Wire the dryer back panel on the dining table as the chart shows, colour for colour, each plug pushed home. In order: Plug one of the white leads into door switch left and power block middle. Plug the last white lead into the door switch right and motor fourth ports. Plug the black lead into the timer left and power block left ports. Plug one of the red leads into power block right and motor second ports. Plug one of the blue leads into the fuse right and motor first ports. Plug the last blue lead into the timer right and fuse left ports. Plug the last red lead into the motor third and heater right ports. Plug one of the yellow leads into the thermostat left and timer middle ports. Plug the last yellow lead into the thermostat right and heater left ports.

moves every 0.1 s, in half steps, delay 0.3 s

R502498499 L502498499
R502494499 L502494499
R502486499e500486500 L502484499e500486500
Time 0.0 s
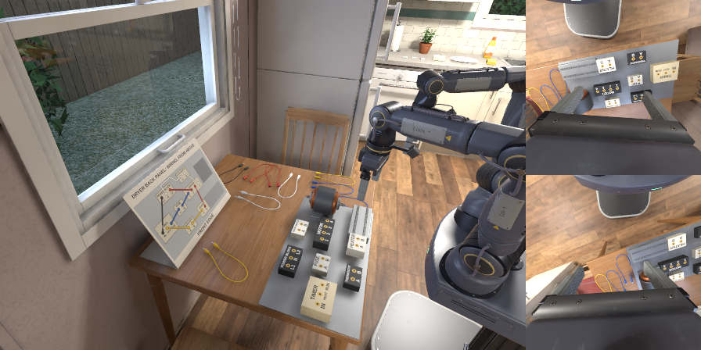C534 R636632496500600500442500419110e714567495 L581635434500600500442500419110e627567371

R502472499e500470500 L502470499e500470500
R502460499e500460500 L502460499e500460500
R502450499e500458500 L502450499e500458500
R502450499e500458500 L503450501e500458500
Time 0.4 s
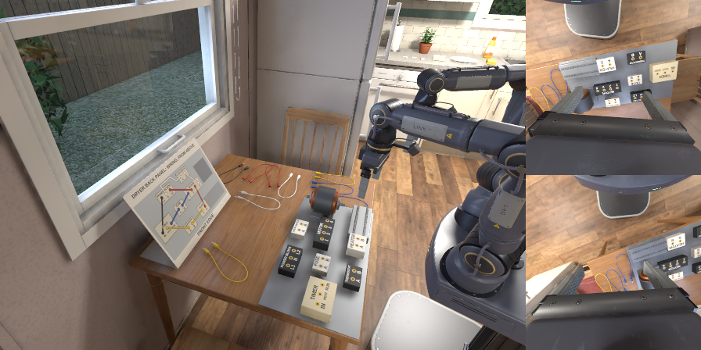C534 R636629496500600500442500419110e714566495 L581633434500600500442500419110e627566371

R503454498e500460500 L503456501e500460500
R502456499e500460500 L502458499e500460500
R502458499e500460500 L502458499e500460500
R502462499e500460500 L502460499e500460500
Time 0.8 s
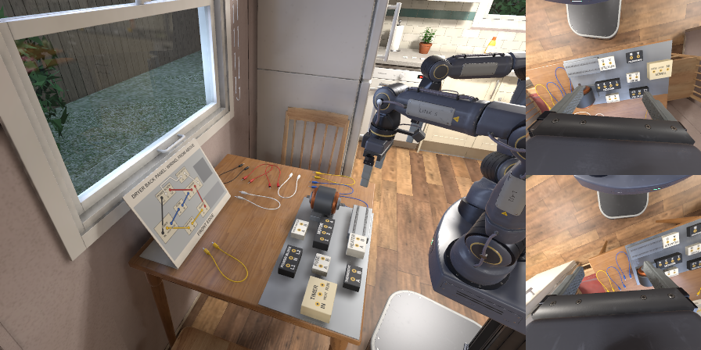C534 R636619496500600500442500419110e714557495 L581622434500600500442500419110e627557371

R502460499e500460500 L502460499e500460500
R502460499e500460500 L503460498e500460500
R502460499e500460500 L503460498e500460500
R503460501e500460500 L502460499e500460500
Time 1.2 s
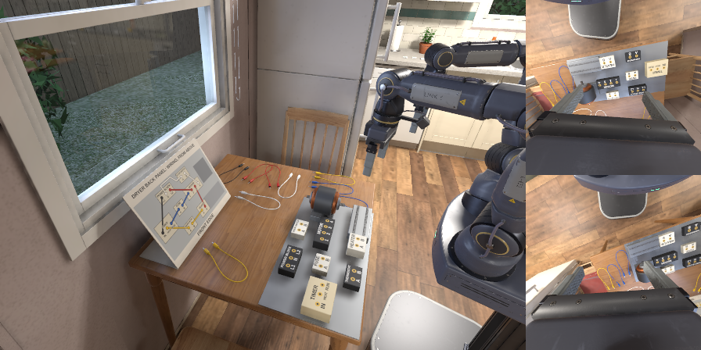C534 R636609495500600500442500419110e714546495 L581612434500600500442500419110e627546371

R503468501e500460500 L502466499e498460501
R502480499e498466501 L502478499e498466501
hold
R502498499
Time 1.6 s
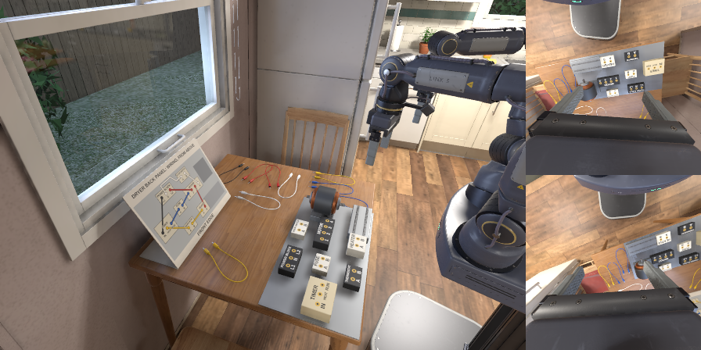C534 R636601496500600500442500419110e714539495 L581605434500600500442500419110e627540371

hold
hold
hold
B502501503
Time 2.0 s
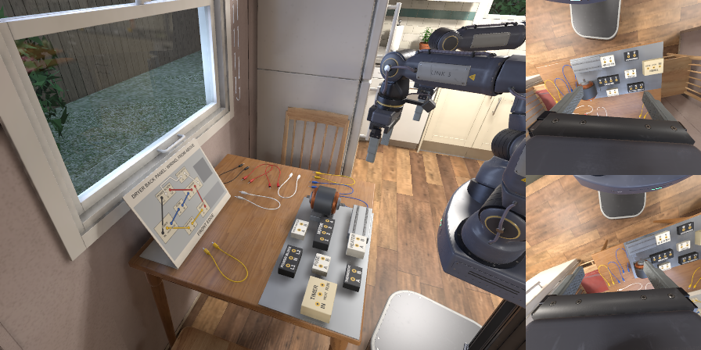C534 R636600496500600500442500419110e714535495 L581604434500600500442500419110e627535371

B511503514
L500500500 B524507531
B535512547
B543515557
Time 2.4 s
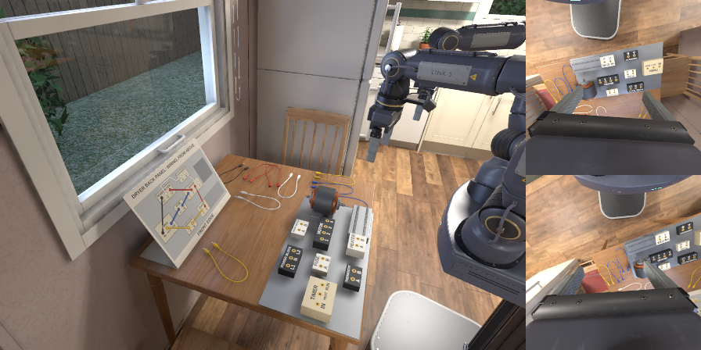C534 R634600495499600500443500418110e711535496 L580603433500600500443500418110e626535371

B545516560
B541514555
B534511546
B521507529
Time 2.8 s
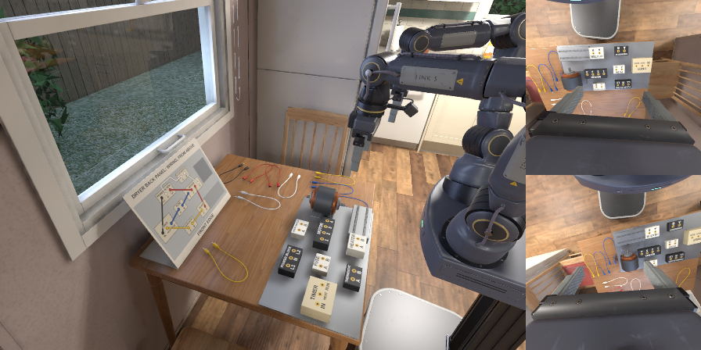C534 R607600491500600500455500411110e689535501 L563603422500600500455500411110e619535367

B509503512
hold
hold
hold
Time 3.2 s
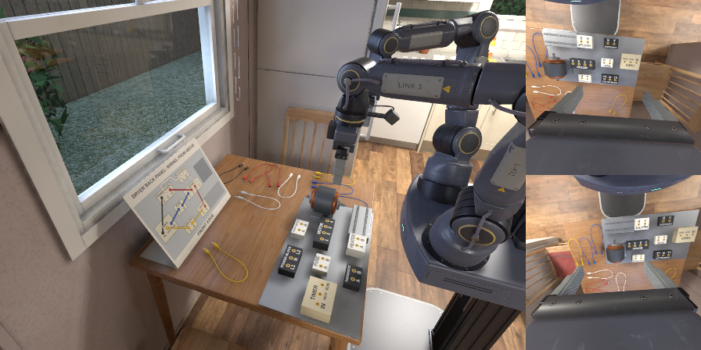C534 R586600484500600500466500406110e663535504 L550604410501600500466500406110e612535362

hold
hold
hold
R501502502500500500460
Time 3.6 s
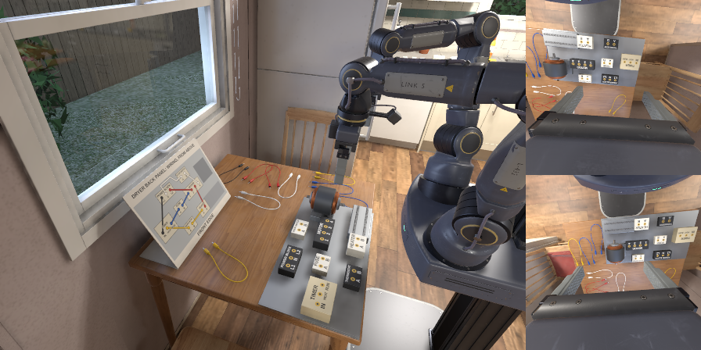C534 R587600484500600500466500406110e662535504 L551603410500600500466500406110e612535362

R492514510502498499460
R483530522504492500460
R471550537510480496500
R461566551515470493500
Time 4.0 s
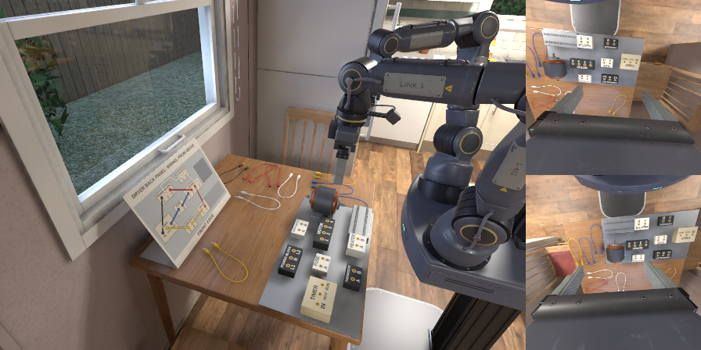C534 R587601485500600500466500406110e662535504 L551603410500600500466500406110e612535362

R455576560518462491500
R454578562521456489460
R455574560521456489460
R455574560520458487461
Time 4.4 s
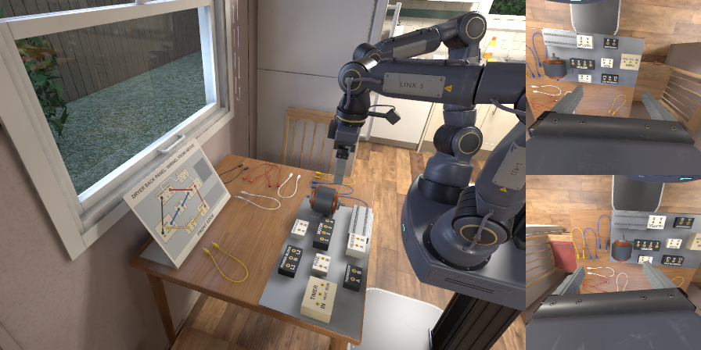C534 R579613494504600509483509402100e653535504 L551603410500600500466500406110e612535362

R455576560521458484500
R453578561520456483500
R453574561518458479500
R453574561517460478500
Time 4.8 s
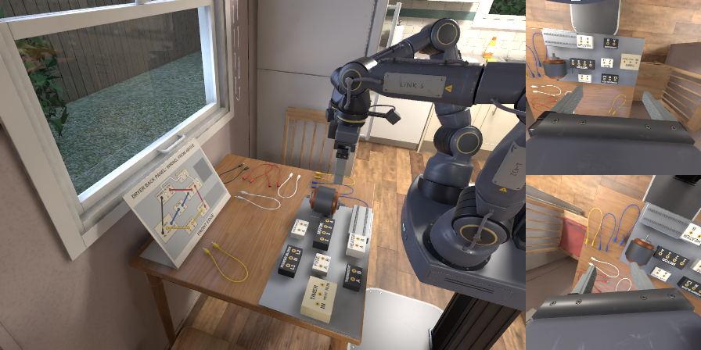C534 R568630507509596526518524404056e636540505 L551603410500600500466500406110e612535362

R453574561518460477500
R453574561518460477500
R453574561516462473500
R453574561515462471500
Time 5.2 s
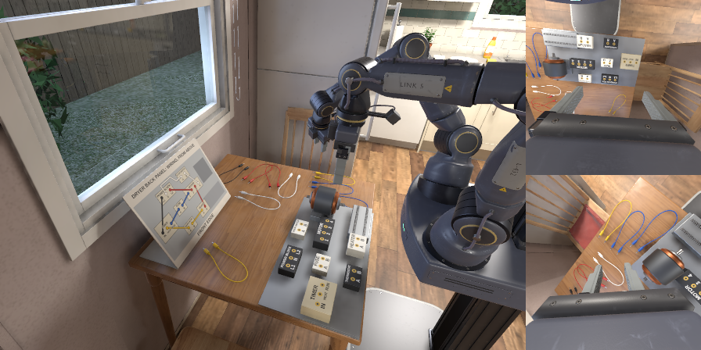C534 R558648520514590541550529419040e617551505 L551603410500600500466500406110e612535362

R452574559517462470500
R455576560517464470500
R458576557516466469500
R462578560515468467500
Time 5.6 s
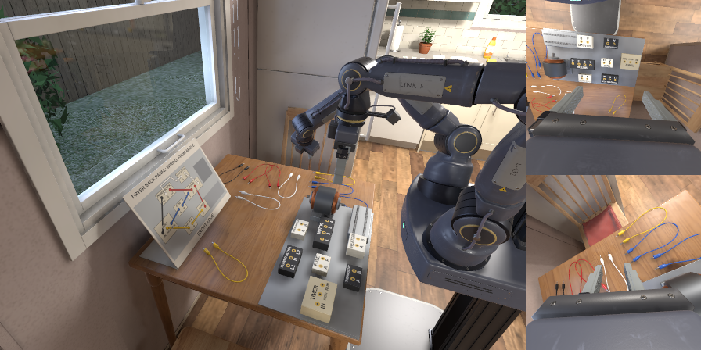C534 R547665534518580557577524441040e600567505 L551603410500600500466500406110e612535362

R470580557512474471500
R483578551509480477500
R495564537506488487500
R501546523502494496500
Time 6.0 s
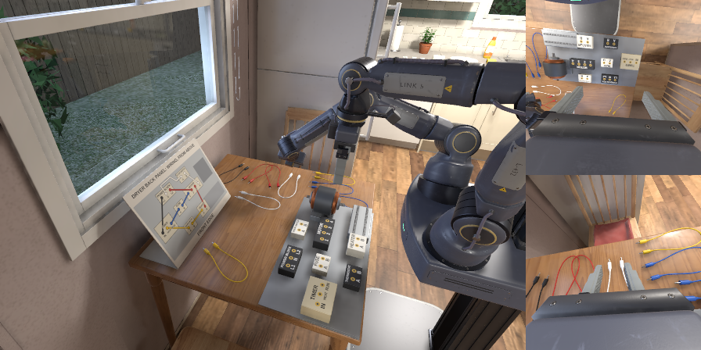C534 R537682547522569570593507464040e587590503 L551603410500600500466500406110e612535362

R500520512
hold
R501498502
hold
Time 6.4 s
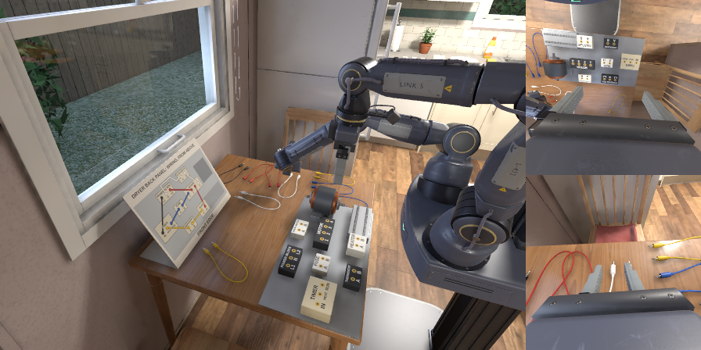C534 R536695554522564573596500471040e584608503 L551603410500600500466500406110e612535362

hold
R502498499
hold
R503496498
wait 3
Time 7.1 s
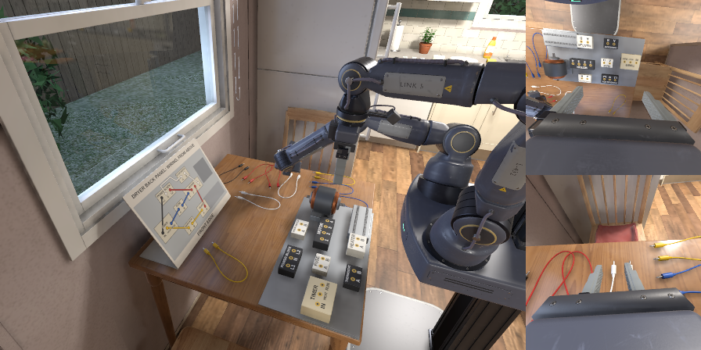C534 R536695554522564573596500472040e584608503 L551603410500600500466500406110e612535362

R502508503500504500488
R503518508500506500500
R503528512500508500500
R502534515500510500500
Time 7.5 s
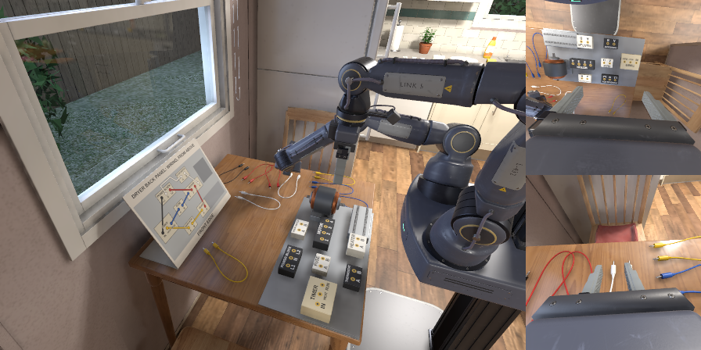C534 R536695554522564573596500471040e584608503 L551603410500600500466500406110e612535362

R504534514500508500500
R504528510502504499500
R503518505
R504512502
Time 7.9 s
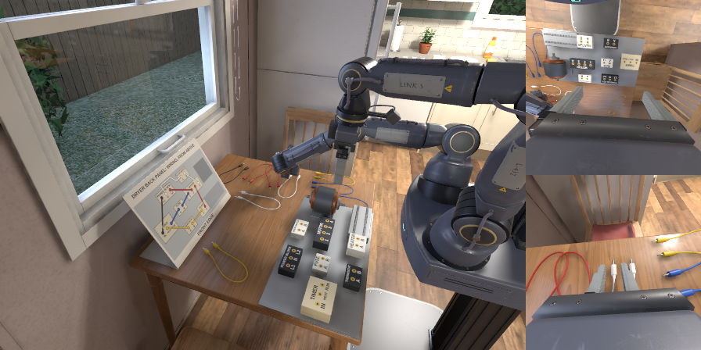C534 R536702557527564572594500465028e584618504 L551603410500600500466500406110e612535362

hold
hold
R502498499499500503472
hold
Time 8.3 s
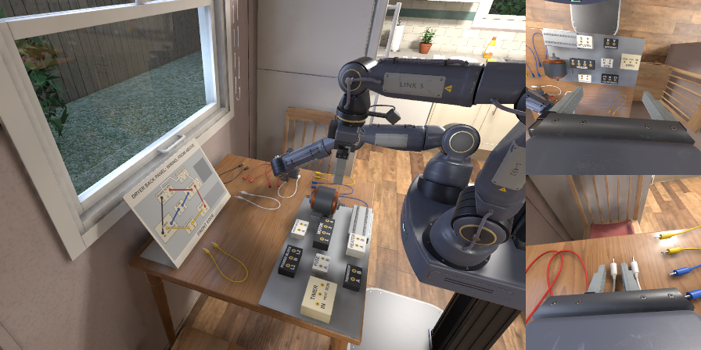C534 R537706558528564572593499464028e584626503 L551603410500600500466500406110e612535362

R502498499500500500500
hold
R503498501
hold
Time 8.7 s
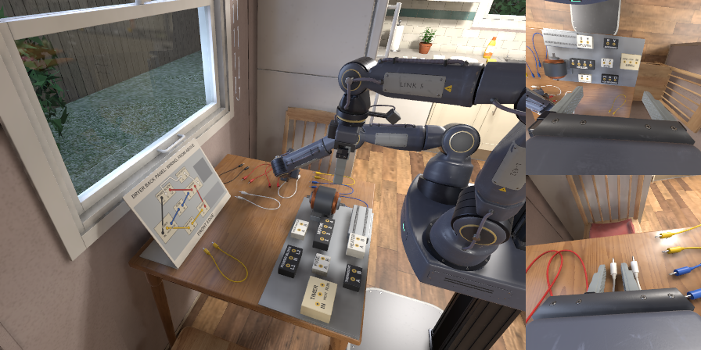C534 R536706558528564572593500464016e584625503 L551603410500600500466500406110e612535362

hold
hold
R502488499
R502472499
R502448499499500503500
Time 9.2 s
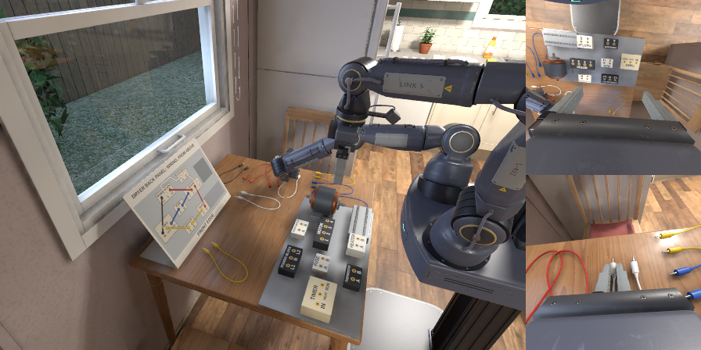C534 R537706558528564572593500464010e584625503 L551603410500600500466500406110e612535362

R503426498499504506500 L502500503
R503406498495508518500e512396526 L501508516503504501500
R502398496490512530500 L498516534505506504460
R500394496490516540500 L496530562509512506460
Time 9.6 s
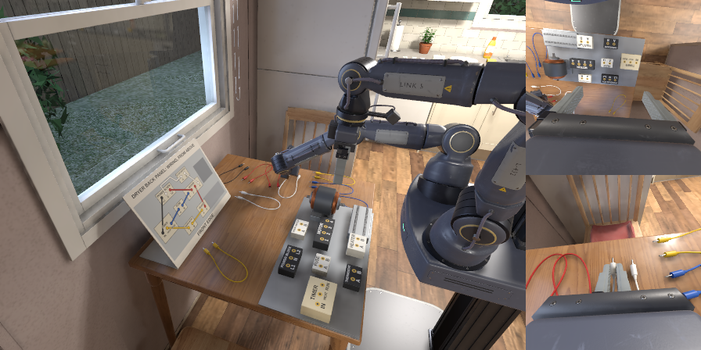C534 R536701558527564572593501464010e584618504 L551603410500600500466500406110e612535362

R498392494487520544500 L493540585512516507460
R498390494486522545500 L490548599513518509460
R498392494483524544500 L492550602514520510468
R500394493482524542500 L492548600515520509500
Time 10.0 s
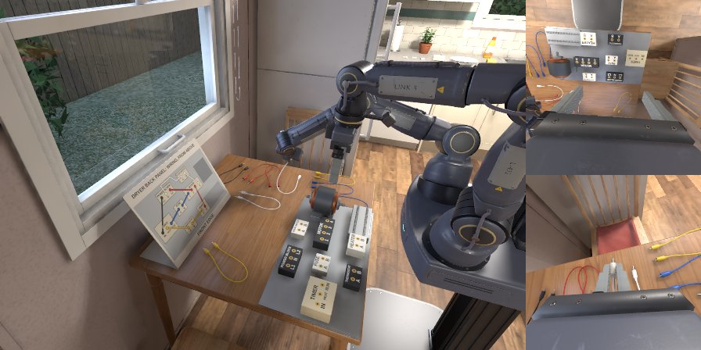C534 R536679557519573566588517456010e589592510 L550607418498600504461503408106e609536364

R499390491480524543500 L491548601515520509500
R501392490478526540500 L491548601514518510500
R502394489476526537500 L491548601514518510500
R503392486475526535500 L489548602513518513500
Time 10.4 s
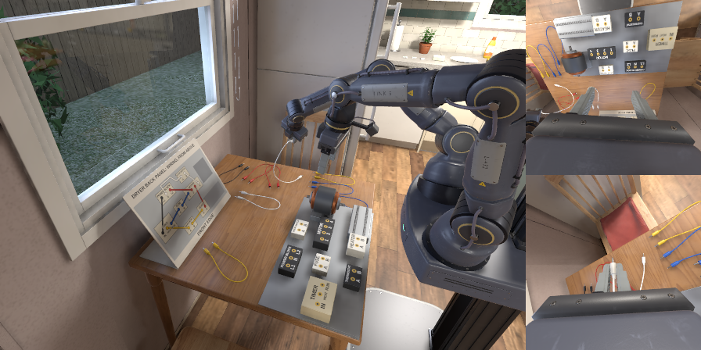C534 R536655556502584554569538438010e603569514 L547618440493599514448508415060e599537373

R504390483473526536500 L489548602513518513500
R507392481471528533500 L491548601513518513500
R509394480469528529500 L491546598513518513500
R510390475467528530500e553474509 L488548600514520515500
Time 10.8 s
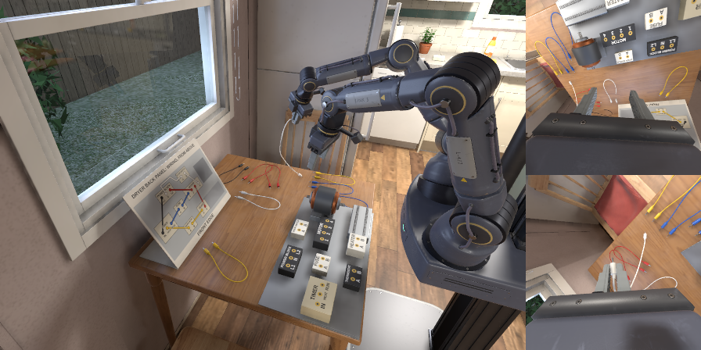C534 R536628553483591537539541418010e622553517 L544631465488596525434511426060e586543390

R513392473466528529500 L488548600514518515500
R517394470466526524500 L490546599512516516500
R516398469465526523500 L488548600512518516500
R513422475473520517500 L490546599512518516500
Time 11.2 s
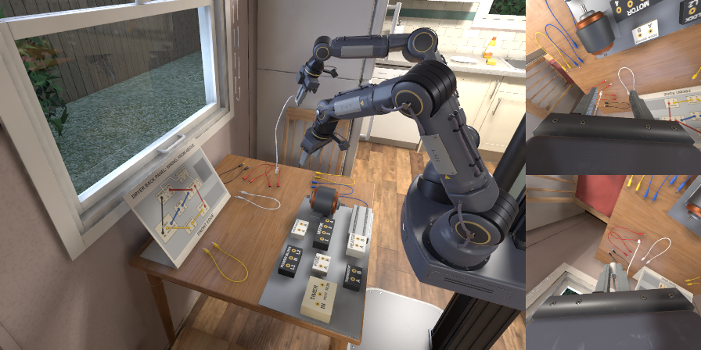C534 R537608549470593522515528405010e632548518 L542641485484592535425511435060e581549402

R510444482481514512500 L490548599511516517500
R505472490492506505500 L488544597511516517500
L490542592511516517500
R501498497500500500500 L491534572510512512500
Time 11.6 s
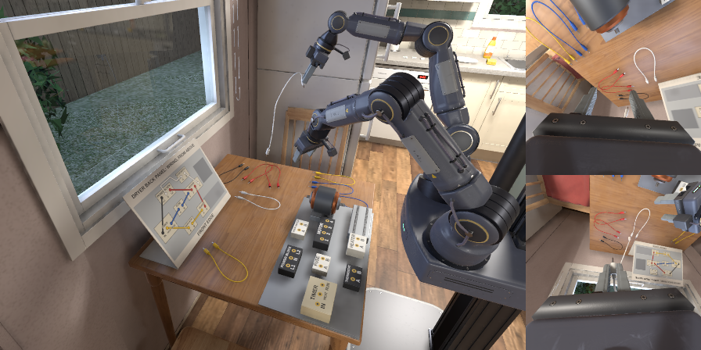C534 R540587543457590507493504400010e640544518 L540652507480587545416508447060e576560418

L493522549508508509500
L495508522
hold
L501498497501500502500
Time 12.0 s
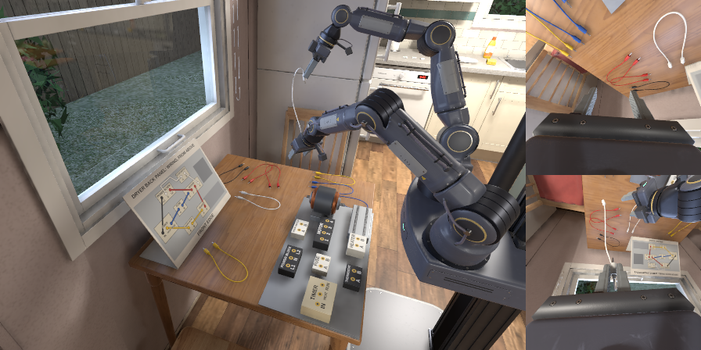C534 R541583543455589504491500400010e641544517 L537661527476582553410502457060e575574432

hold
hold
hold
hold
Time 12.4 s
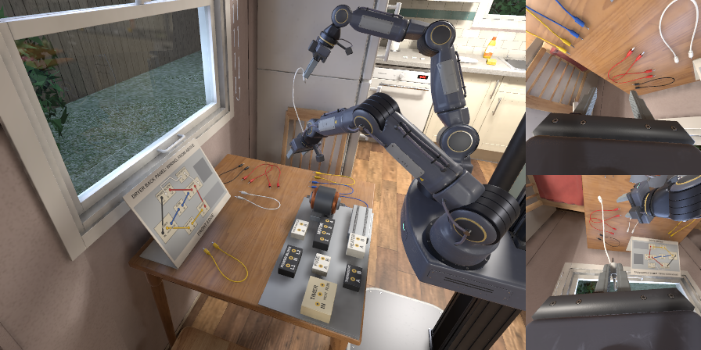C534 R541583542455589504490500400010e641544517 L537663530475580555409500458060e575576434

R501498494 L502496496
hold
R501498494
L501498497
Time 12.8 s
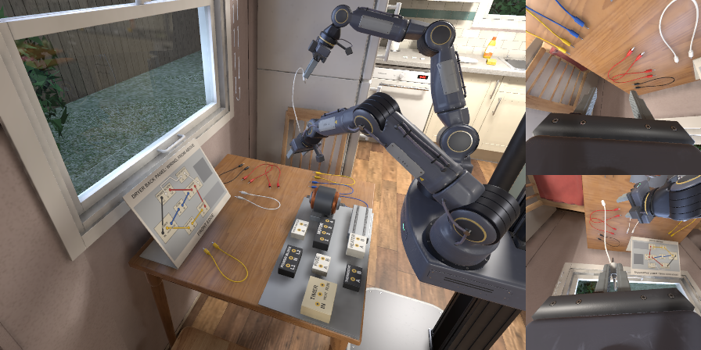C534 R541583543455589504490500400010e641544517 L537663530475580555409500458060e575576434

R502498496
hold
hold
hold
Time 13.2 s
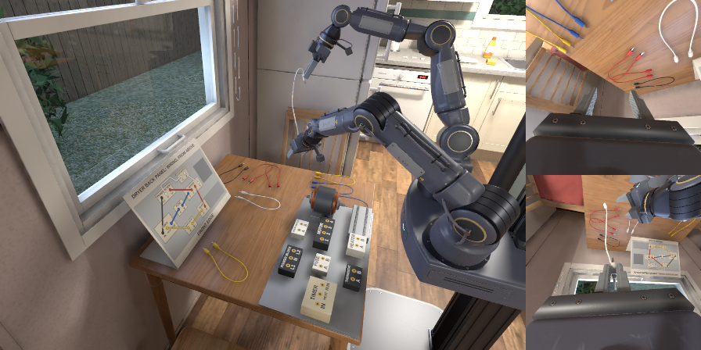C534 R541583542455589504490500400010e641544517 L537662530475580555409500458060e575576434

hold
hold
hold
hold
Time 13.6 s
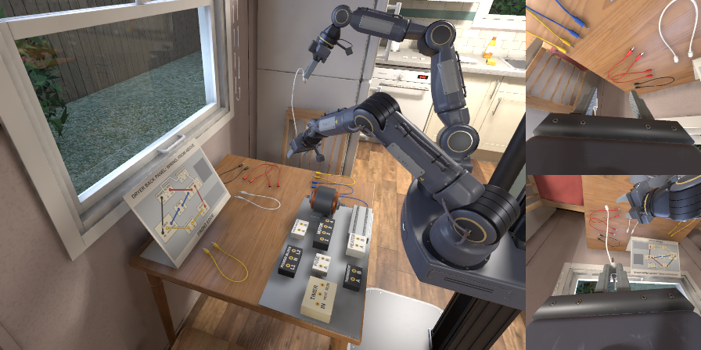C534 R541583542455589504491500400010e641544517 L537662530475580555409500458060e575576434

hold
hold
hold
hold
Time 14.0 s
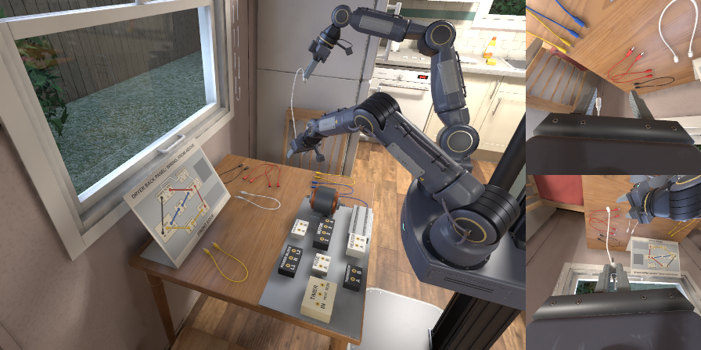C534 R541583542455589504491500400010e641544517 L537662530475580555409500458060e575576434

hold
hold
hold
hold
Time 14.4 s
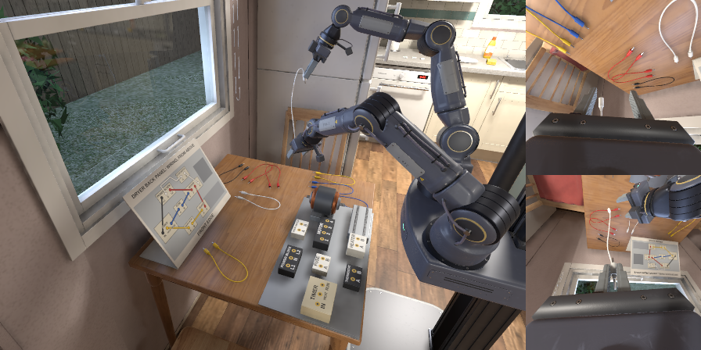C534 R541583542455589504491500400010e641544517 L537662530475580555409500458060e575576434

hold
hold
hold
hold
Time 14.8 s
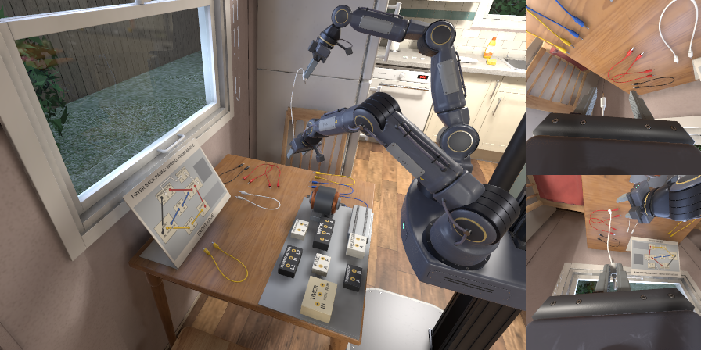C534 R541583542455589504491500400010e641544517 L537662530475580555409500458060e575576434

hold
hold
hold
hold
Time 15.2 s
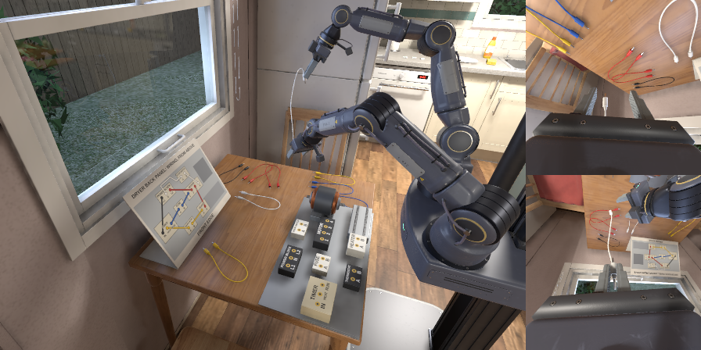C534 R541583542455589504491500400010e641544517 L537662530475580555409500458060e575576434

hold
hold
hold
hold
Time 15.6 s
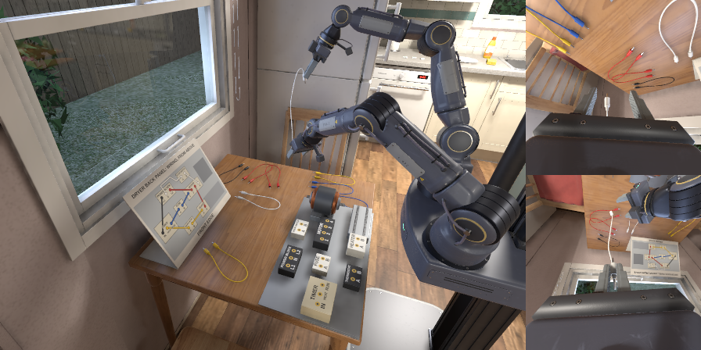C534 R541583542455589504491500400010e641544517 L537662530475580555409500458060e575576434

hold
hold
hold
hold
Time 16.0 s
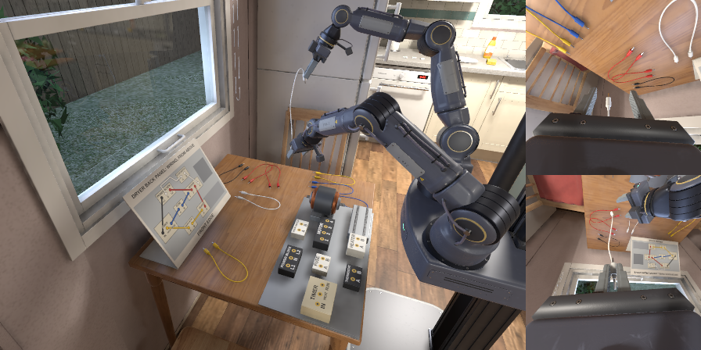C534 R541583542455589504491500400010e641544517 L537662530475580555409500458060e575576434

hold
hold
hold
hold
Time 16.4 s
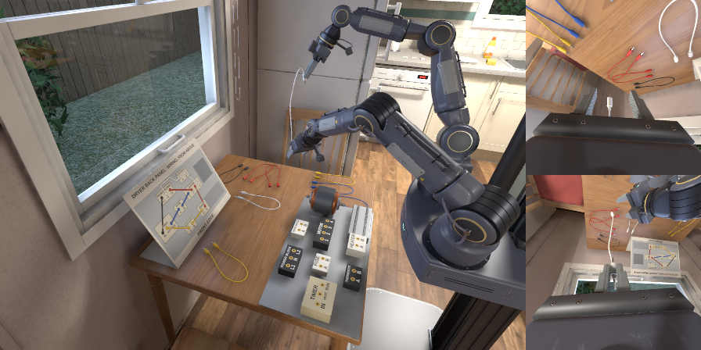C534 R541583542455589504491500400010e641544517 L537662530475580555409500458060e575576434

hold
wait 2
L497498507504500500468
L492500517509500499500
L488502529512500500500
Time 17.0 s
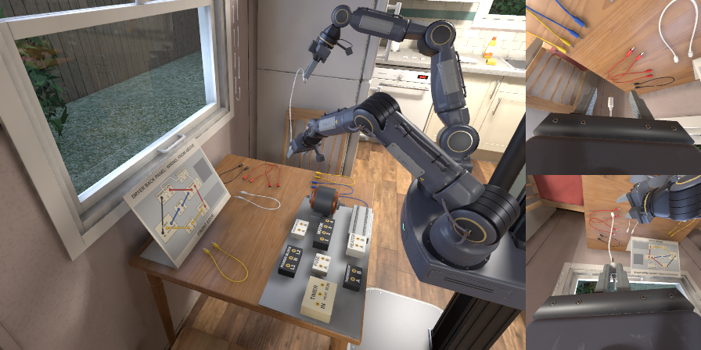C534 R541583542455589504491500400010e641544517 L537662530475580555409500458060e575576434

L486498535513500499500
L487498532
L488496526
L491496520
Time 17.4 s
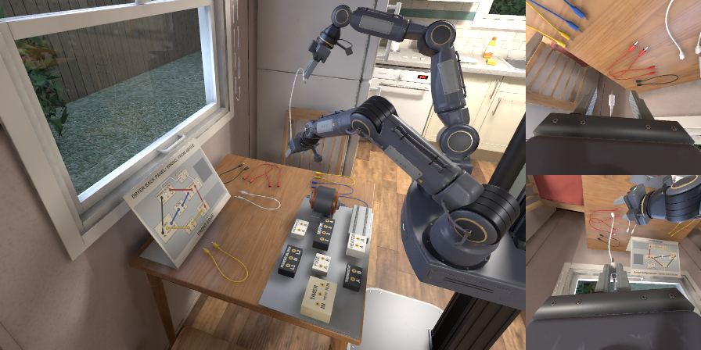C534 R541583542455589504490500400010e641544517 L535663534475577559409503458054e573579435

L496496512
L498496504
hold
hold
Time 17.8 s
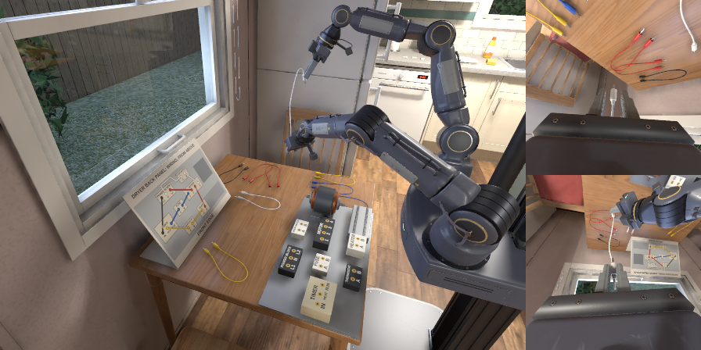C534 R541583542455589504490500400010e641544517 L532663541476575561409505459028e572586438

L501498497500500500472
hold
L503498498
hold
hold
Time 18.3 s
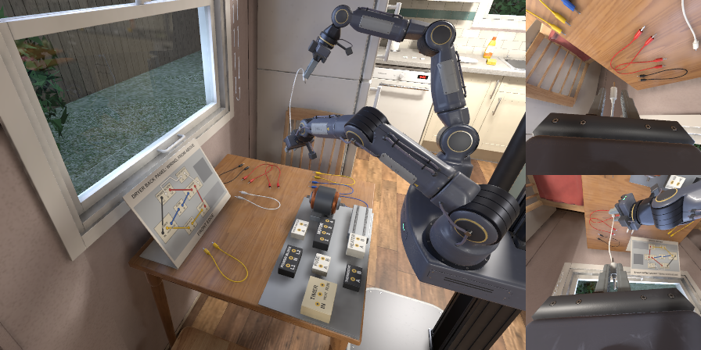C534 R541583542455589504491500400010e641544517 L532663542476575561409505459028e572587438

hold
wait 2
R499516487499498503500 L499498491
R494536475499496503500 L500500481500498500500
R488560463499494503500 L499502453500494500500
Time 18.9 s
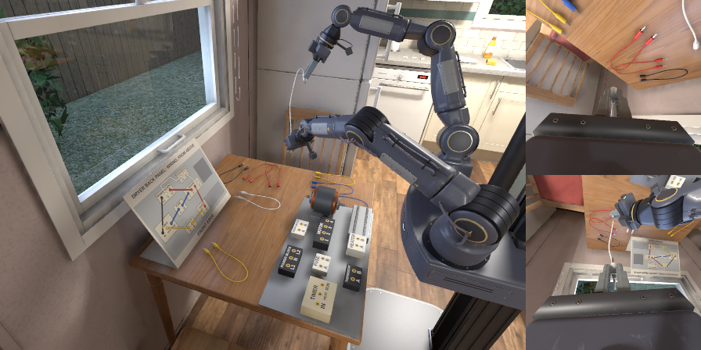C534 R541583542455589504491500400010e641544517 L532663542476575561409505459010e572587438

R482578450499490506500 L498508426499488498500
R481588441499488506500 L496510408498486497500
R484586441499490506500 L497512402497484495500
R486584438499490506500 L495512399497484495500
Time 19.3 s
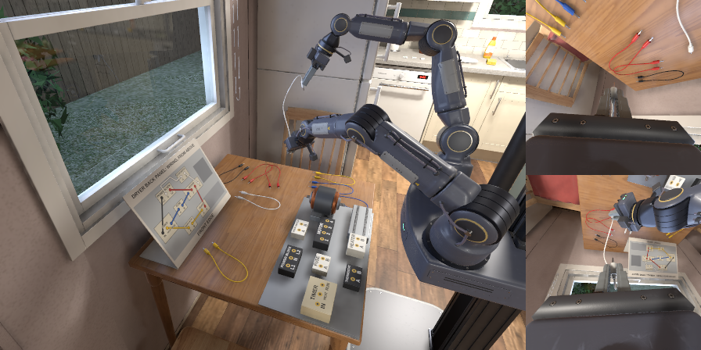C534 R539591538454589503493499400010e642543517 L532663537475575561410505457010e572583436

R488584432497490507500 L497512398497486495500
R492580427498490508500 L497512398497486495500
R495576425500490507500 L495512399498486497500
R497572421499490506500 L496512401500486496500
